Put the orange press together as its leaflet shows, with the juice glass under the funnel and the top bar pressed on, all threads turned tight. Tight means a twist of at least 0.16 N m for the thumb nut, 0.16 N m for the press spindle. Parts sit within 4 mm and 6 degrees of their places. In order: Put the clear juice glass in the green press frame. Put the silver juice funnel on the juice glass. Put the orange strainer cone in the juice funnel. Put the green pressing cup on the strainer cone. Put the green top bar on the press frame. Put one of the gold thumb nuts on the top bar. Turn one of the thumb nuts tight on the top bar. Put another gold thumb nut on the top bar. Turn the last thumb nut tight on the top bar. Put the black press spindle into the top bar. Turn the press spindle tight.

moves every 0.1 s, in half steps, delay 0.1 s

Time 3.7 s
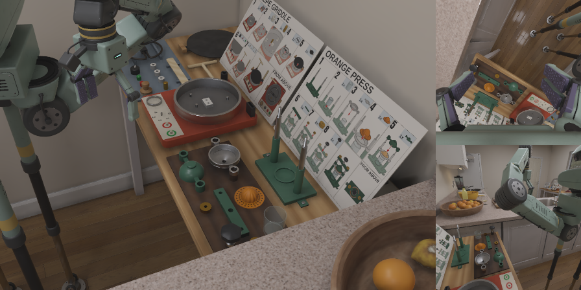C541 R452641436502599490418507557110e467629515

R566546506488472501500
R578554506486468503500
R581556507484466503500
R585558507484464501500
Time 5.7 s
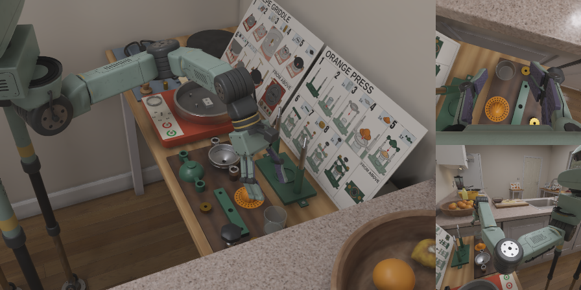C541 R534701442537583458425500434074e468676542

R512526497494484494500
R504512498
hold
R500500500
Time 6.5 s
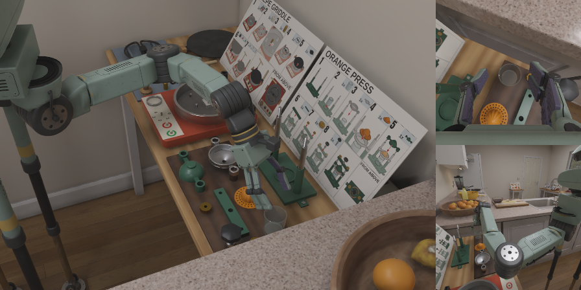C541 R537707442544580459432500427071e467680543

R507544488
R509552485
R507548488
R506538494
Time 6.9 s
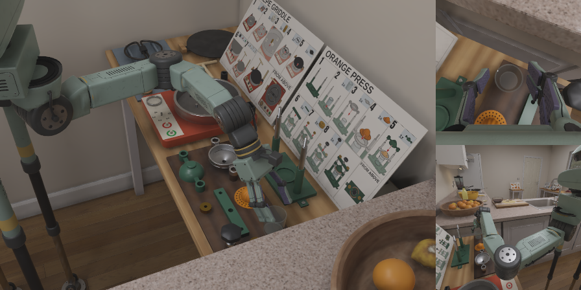C541 R539716439544580459432500427068e468684541

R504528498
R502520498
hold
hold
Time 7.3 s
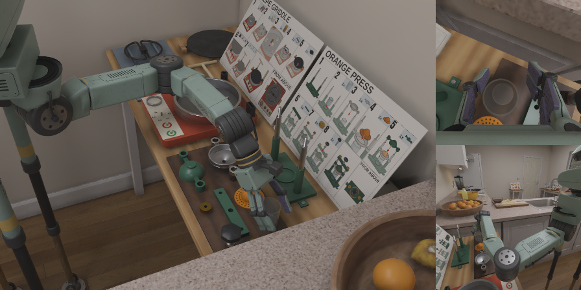C541 R539722438544580459432500427068e468687541

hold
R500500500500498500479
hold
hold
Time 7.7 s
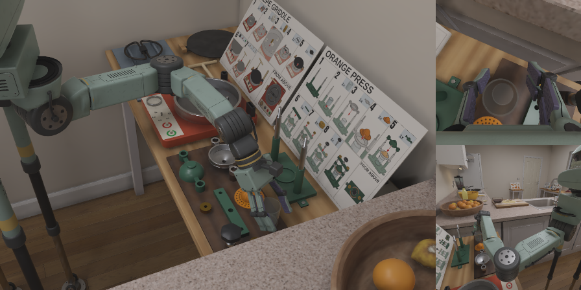C541 R540722438544580459432500426064e468688541

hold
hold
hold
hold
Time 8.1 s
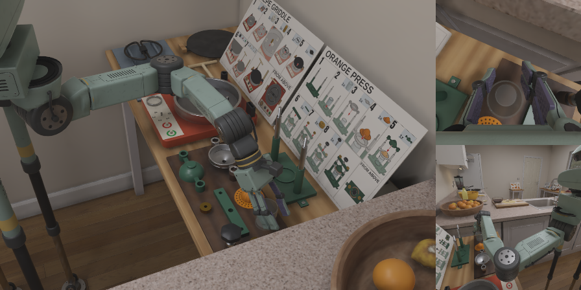C541 R539722438544580460432500426047e468688540

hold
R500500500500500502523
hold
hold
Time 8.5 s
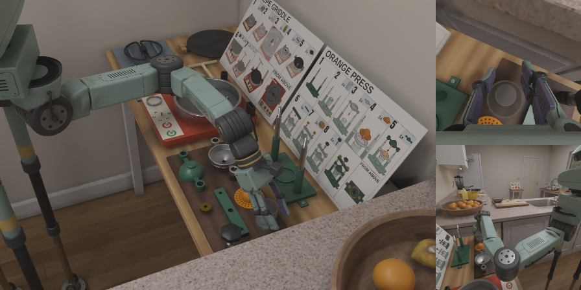C541 R539722438543580460432500426049e468687540

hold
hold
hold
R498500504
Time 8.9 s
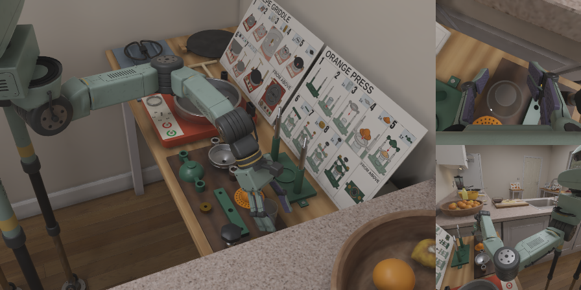C541 R539722438543580460432500426070e468687540

R493500510
R487500517
R481500523
R481502523
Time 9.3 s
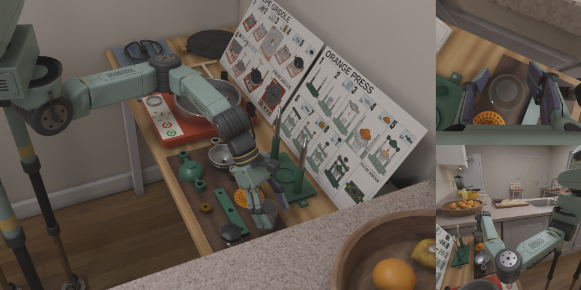C541 R537722441544580460432500426070e467688542

R485502519
R491500513
hold
hold
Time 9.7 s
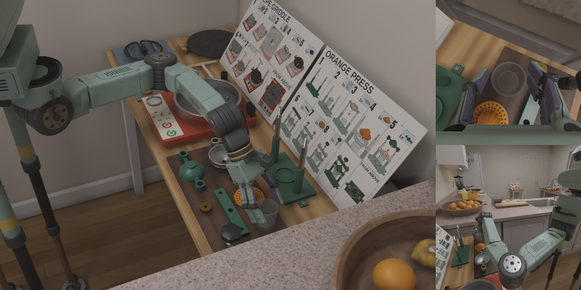C541 R535722445544580460432500426070e463688546

R500500498500502500477
hold
R500500500
hold
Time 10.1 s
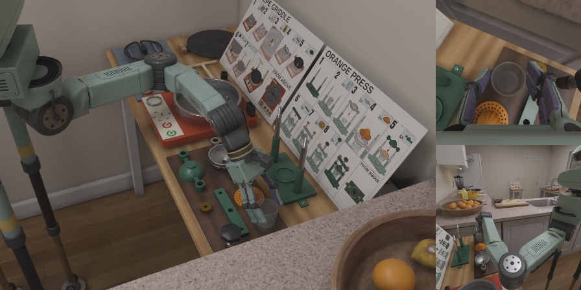C541 R535722444543580459432500427062e463688546

hold
hold
hold
hold
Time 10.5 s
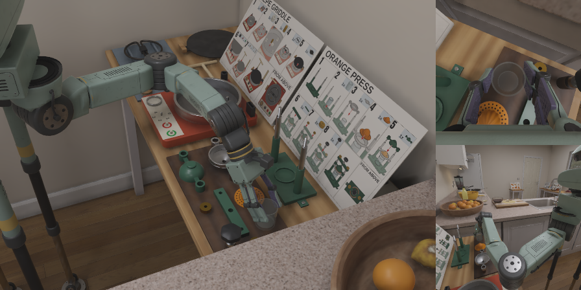C541 R535722444543580459432500427053e463688546

R500500500500500500490
hold
hold
hold
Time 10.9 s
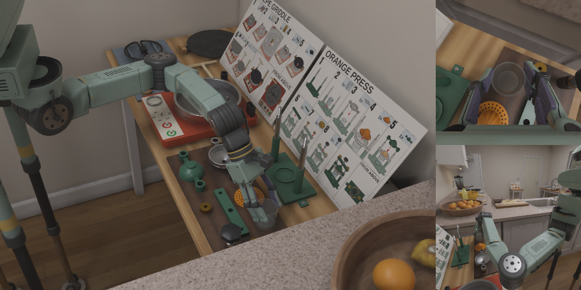C541 R535722444543580459432500427053e463688546

hold
R500488502
R500474506500498500500
R499462514500492500500
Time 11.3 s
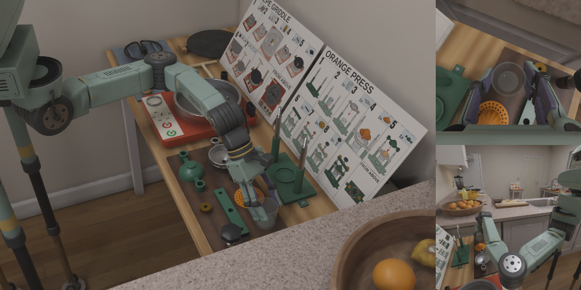C541 R535720445543580459432500427053e463688546

R499456520500486500500
R499464526500476500500e494480508
R500478528500468500500e498486502
R500488530502464500500
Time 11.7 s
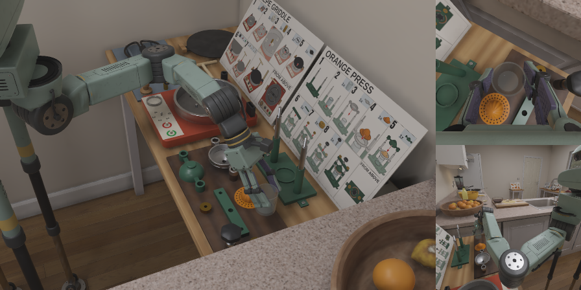C541 R534712449548580465442499418053e462683548

R498494534502462500500
R498498536500462500500
R498498538500462500500
R498498540500460500500
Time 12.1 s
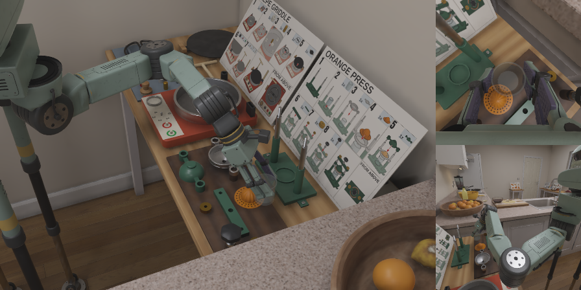C541 R534711457556580480468500405053e462680549

R498498540502460500500
R498498540502462500500
R496498538500462500500
R498498538500462500500
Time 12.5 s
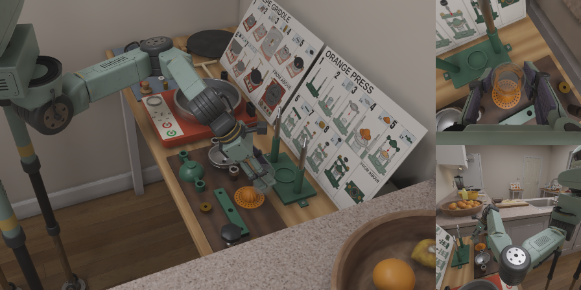C541 R534711465560580498496500400053e462678549

R502498536502462502500
R506498532502462500500
R508500532500464500500
R518500539500468500500
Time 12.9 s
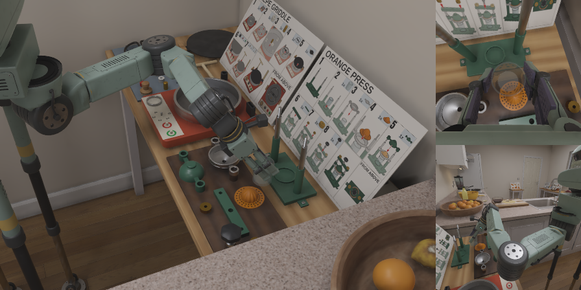C541 R534711473558580515525500403053e464675547

R532498542500478500500
R555500545500486500500
R569504544
R562514535
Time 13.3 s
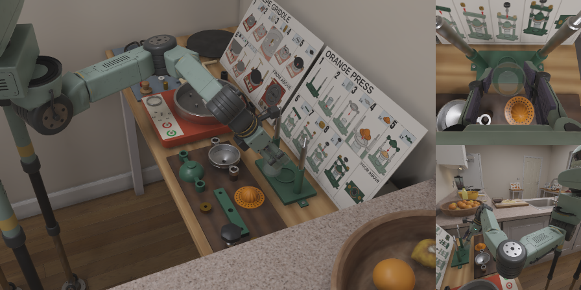C541 R543711482554581523539500408053e465675546

R547522523
R527522511
R510518501
R502510500
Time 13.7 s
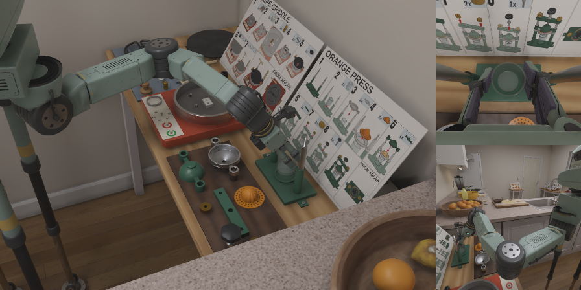C541 R552715487555581523539500408053e465677545

hold
hold
hold
hold
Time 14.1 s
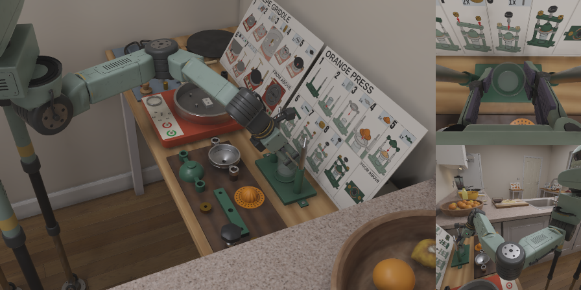C541 R552716487555580523539500408053e465677545

R498504500
R498508498
R500508498
R500508498
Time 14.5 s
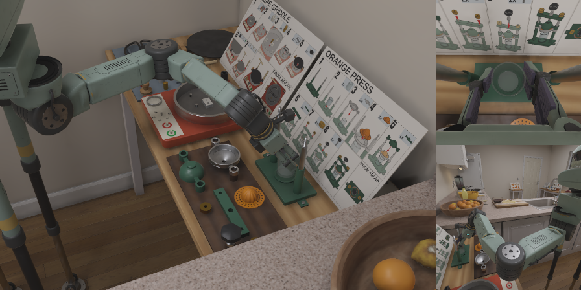C541 R552717486555580523539500408053e465678545

R498510500
R498510500
R500508500
R500508500
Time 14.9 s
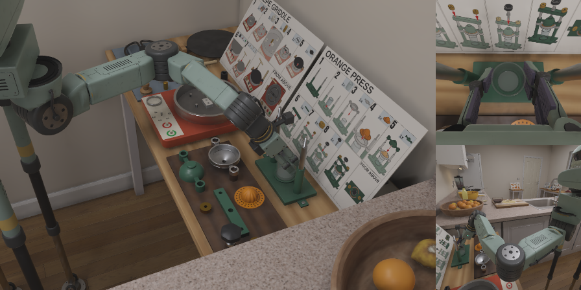C541 R552719486555580523539500408053e465679545

R500508500
R500506500
hold
R500500500
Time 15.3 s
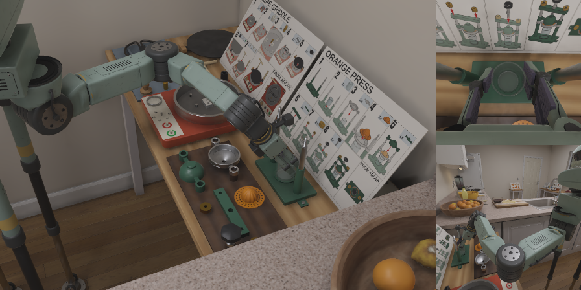C541 R552720486555580523539500408053e465680545

hold
hold
hold
hold
